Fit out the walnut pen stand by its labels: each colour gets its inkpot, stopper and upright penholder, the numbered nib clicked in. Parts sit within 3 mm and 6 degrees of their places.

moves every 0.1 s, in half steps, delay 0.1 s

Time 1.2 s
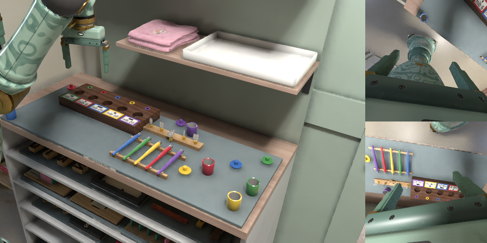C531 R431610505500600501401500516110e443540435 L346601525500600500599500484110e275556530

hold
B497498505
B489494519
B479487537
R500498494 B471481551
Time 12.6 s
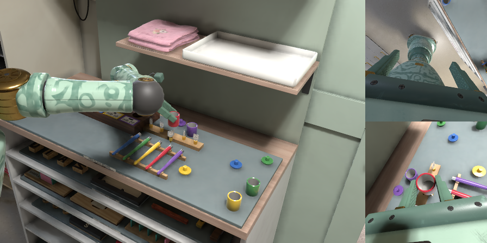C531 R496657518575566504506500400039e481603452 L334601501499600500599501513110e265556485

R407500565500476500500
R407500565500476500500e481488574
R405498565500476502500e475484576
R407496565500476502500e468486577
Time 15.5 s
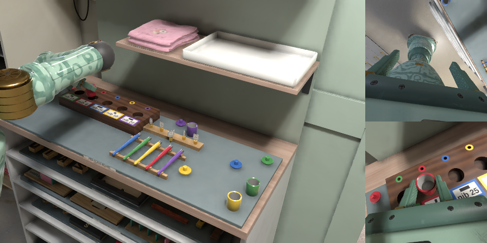C531 R417663576554566552570500428039e441602508 L334601501499600500599501513110e265556485

R506510501
R502512500
R500514498
R499514498
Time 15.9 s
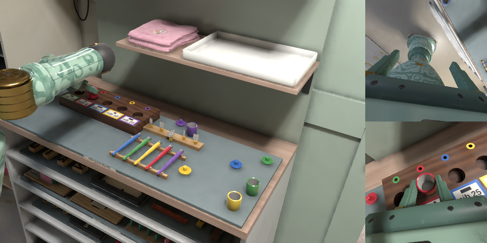C531 R417667576554566552570500428039e441603508 L334601501499600500599501513110e265556485

R498512500
hold
hold
R500498498
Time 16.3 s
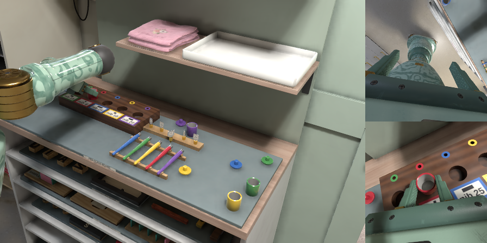C531 R417668576554566552570500428039e440604508 L334601501499600500599501513110e265556485

hold
R500500498
R500506498
R500512498
R500512500
R500510500
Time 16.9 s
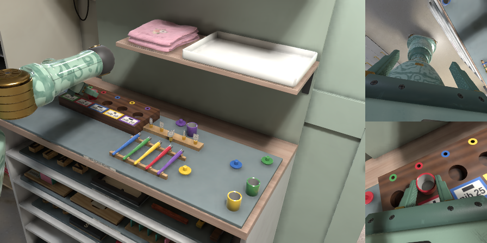C531 R417670576554566552570500428039e440605508 L334601501499600500599501513110e265556485

hold
hold
hold
R499502498498500501522
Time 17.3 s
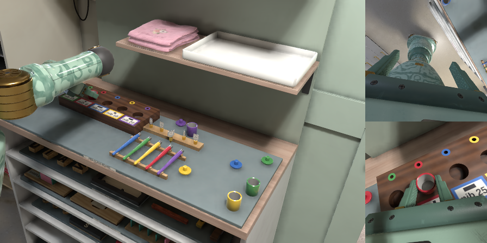C531 R417671576554566552570500428039e440606508 L334601501499600500599501513110e265556485

hold
R500500498500500500500
hold
hold
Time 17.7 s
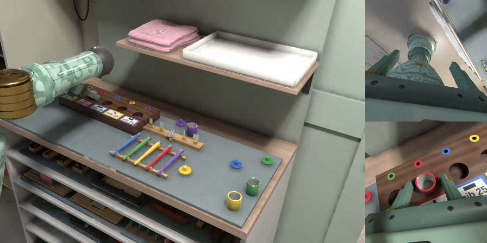C531 R417671576554566552570500428061e440606508 L334601501499600500599501513110e265556485

R500498500
R500496500
R500478498
R503458497
R513444489500502500500
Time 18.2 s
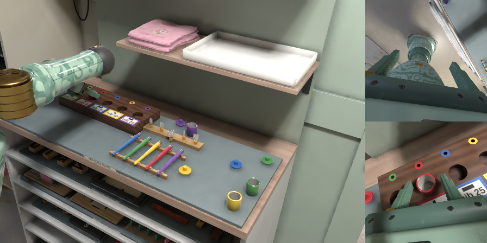C531 R418667576554566552570500428061e441604507 L334601501499600500599501513110e265556485

R526442480500506498500
R544452464500512498500
R562466450502518499500
R578482437502520499500
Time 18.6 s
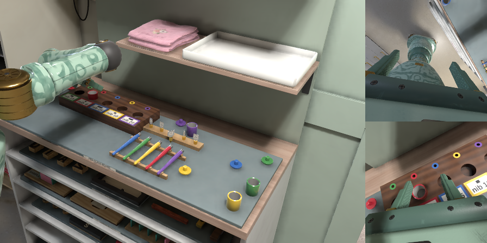C531 R426657569558565549564500423061e450599502 L334601501500600500599500513110e265556485

R585494431500522500500e555488454
R588502427500524500500
R589506425500526498500
R589506423500526498500
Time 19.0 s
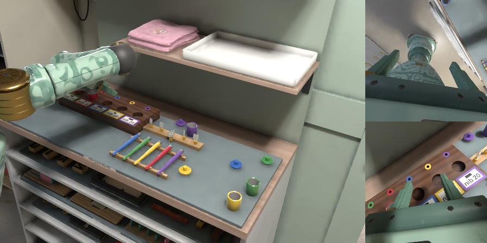C531 R446657552566565537549500413061e462597491 L334601501500600500599500513110e265556485

R589506423500524500500
R589506423498524500500
R589506425499524498500
R587506425500524500500
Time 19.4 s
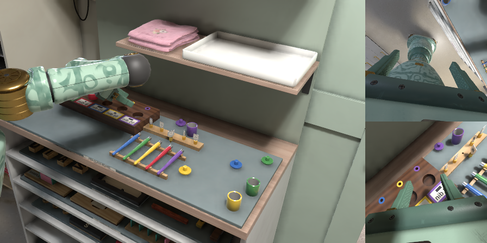C531 R463658538571565527535500406061e473600476 L334601501499600500599500513110e265556485

R587506425500524500500
R587506425500524500500
R587506425498524501500
R585506424498524501500
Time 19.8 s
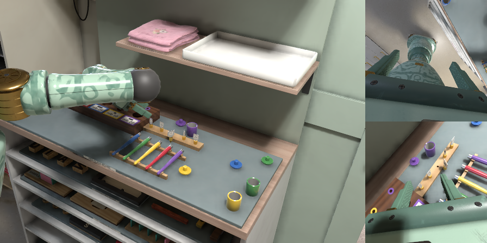C531 R484659520574566512517500401061e480602458 L334601501499600500599500513110e265556485

R585504424500524502500
R585504424500524502500
R584506426499522504500e502516420
R584506426501522504500e499518423
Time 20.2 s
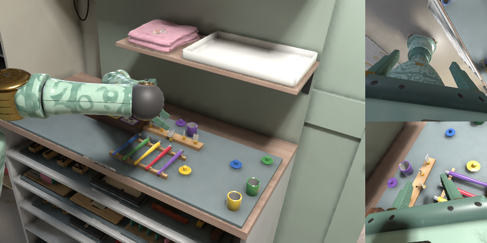C531 R499660506574567501502500400061e482605440 L334601501500600500599500513110e265556485

R583506426501522504500e495516429
R583506426500522506500e492514434
R583506426500522506500e491512444
R583506426500522506500e489514452
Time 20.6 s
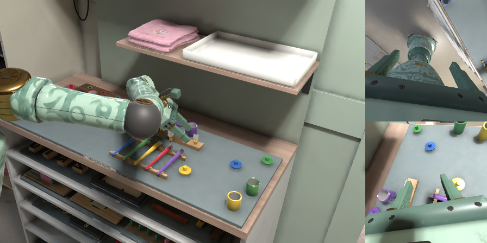C531 R517662490570571490486500401061e480608426 L334601501500600500599500513110e265556485

R583506426500522508500
R582506428502522509500
R580506429502520509500e492510475
R577504431502520507500e493510480
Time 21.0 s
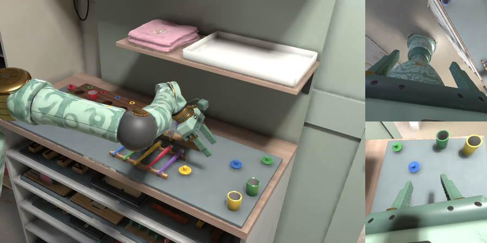C531 R535664475563575480470500405061e478610418 L334601501499600500599500513110e265556485

R575506432502520507500e495508488
R574504434504520507500e500504500
R571504438504518507500e504502509
R566504442502516507500e504502516
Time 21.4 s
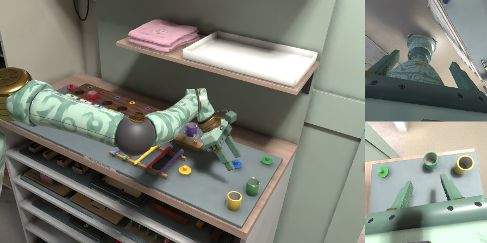C531 R550665460554580474457500410061e478611418 L334601501499600500599500513110e265556485

R560502449503516505500e503502519
R546500464503512503500e503502519
R529500476501508502500
R513500489
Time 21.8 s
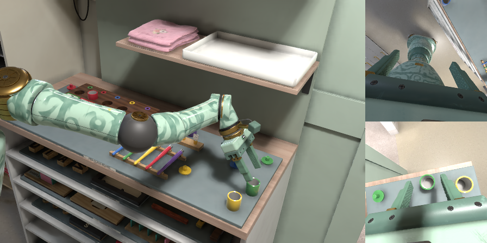C531 R561666451548582470448500415061e479612422 L334601501499600500599501513110e265556485

hold
hold
R500498500
R500500500
R501512502
